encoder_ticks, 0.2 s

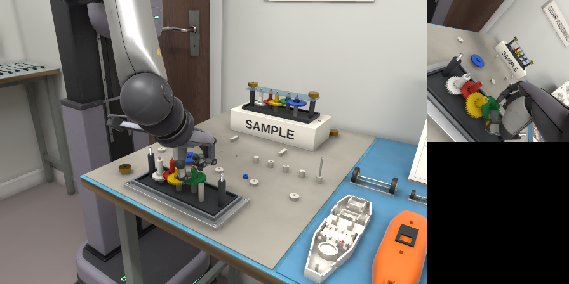R joints 110 20 -12 75 -132 63 31, 479 -244 45, 2 7 -100, -1 100 7, 11, tips 14 23 91, 14 56 92, 6 37 59, -8 34 53. Torso joints 791. Base. Camera 822 -649 342, -55 73 -40, 80 60 0
3299,2281,1912,2905,549,2763,2402,11,14,23,91,14,56,92,6,37,59,-8,34,53,791,0,0,2048

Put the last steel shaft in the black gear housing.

3311,2281,1909,2912,545,2765,2405,11,14,23,91,14,56,92,6,37,62,-9,34,55,790,0,0,2048
